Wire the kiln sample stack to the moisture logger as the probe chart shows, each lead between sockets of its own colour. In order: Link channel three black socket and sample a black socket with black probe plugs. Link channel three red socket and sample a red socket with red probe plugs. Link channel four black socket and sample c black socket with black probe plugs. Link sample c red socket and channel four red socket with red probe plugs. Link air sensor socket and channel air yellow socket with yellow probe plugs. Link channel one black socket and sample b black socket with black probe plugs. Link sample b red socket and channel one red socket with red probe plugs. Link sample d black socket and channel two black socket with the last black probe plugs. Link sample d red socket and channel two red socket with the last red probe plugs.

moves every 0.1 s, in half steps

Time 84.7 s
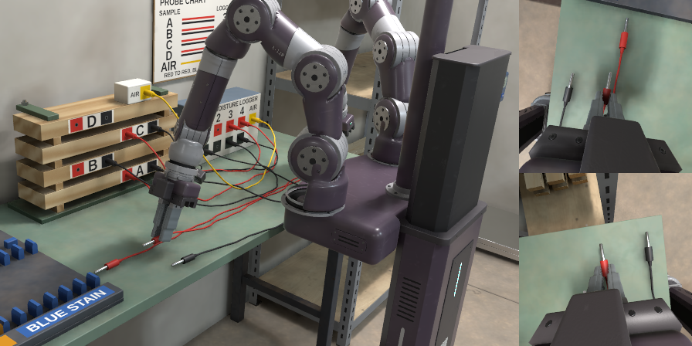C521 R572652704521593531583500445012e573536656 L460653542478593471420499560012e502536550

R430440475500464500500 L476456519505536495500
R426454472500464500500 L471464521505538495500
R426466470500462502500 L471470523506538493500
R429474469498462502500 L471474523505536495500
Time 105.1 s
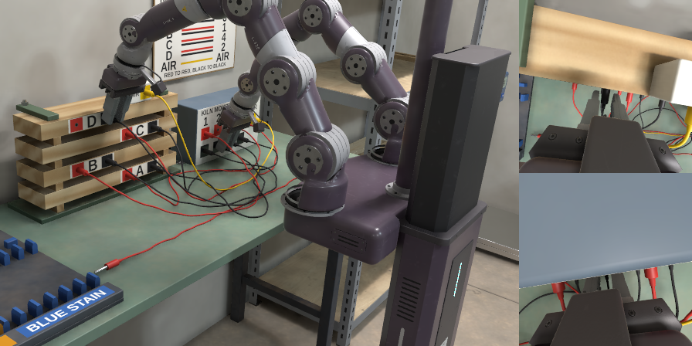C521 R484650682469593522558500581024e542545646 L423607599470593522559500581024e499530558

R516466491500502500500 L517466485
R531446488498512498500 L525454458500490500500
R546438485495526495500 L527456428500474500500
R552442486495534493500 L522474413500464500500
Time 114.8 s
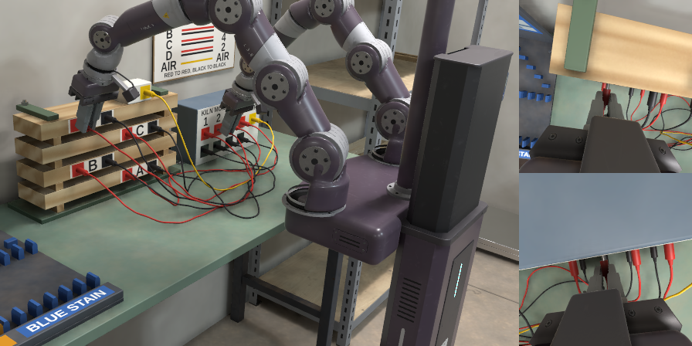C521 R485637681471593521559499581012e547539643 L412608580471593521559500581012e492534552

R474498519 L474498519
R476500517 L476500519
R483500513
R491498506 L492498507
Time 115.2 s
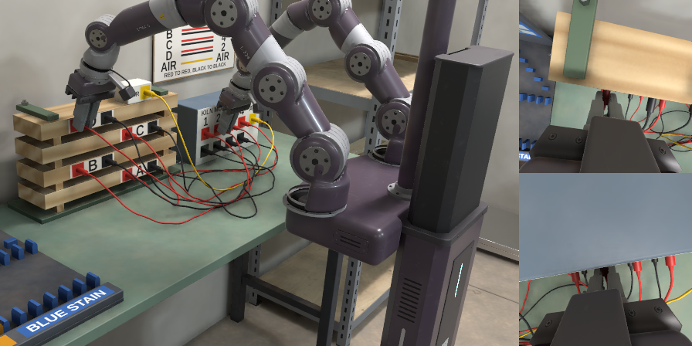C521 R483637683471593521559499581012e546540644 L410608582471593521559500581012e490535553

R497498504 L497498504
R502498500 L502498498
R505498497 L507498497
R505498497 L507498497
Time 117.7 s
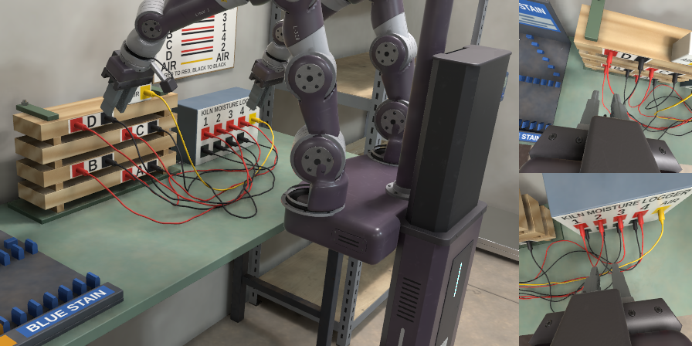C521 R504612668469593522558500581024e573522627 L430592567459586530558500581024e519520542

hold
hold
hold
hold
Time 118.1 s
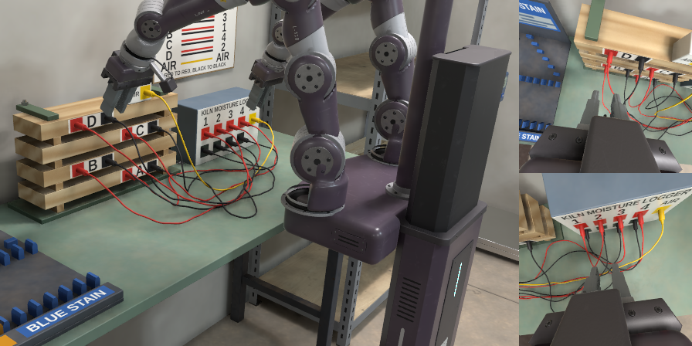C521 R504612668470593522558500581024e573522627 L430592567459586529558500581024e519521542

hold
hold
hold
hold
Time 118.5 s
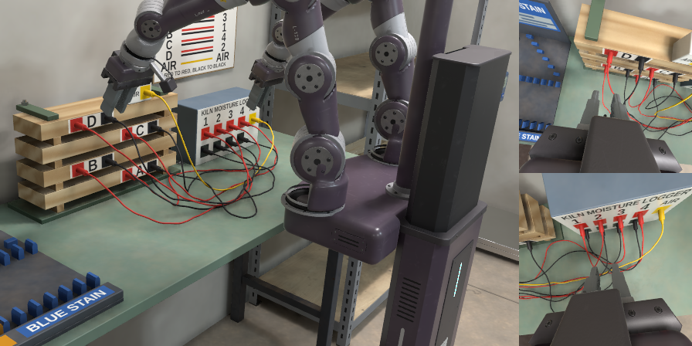C521 R504612668470593522558500581024e573522627 L430592567459586529558500581024e519521542

done
